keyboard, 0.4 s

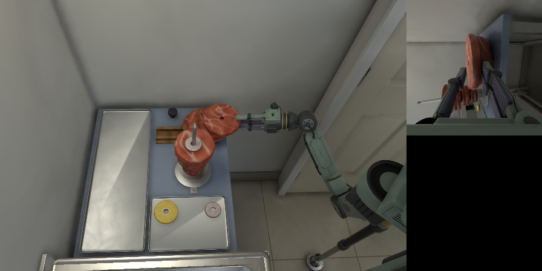R 190 1001 721, -97 21 13, 21 98 -3, 33. Base. Camera 1089, 4 84 54, 100 -4 0

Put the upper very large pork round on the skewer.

> a1 w1 x17
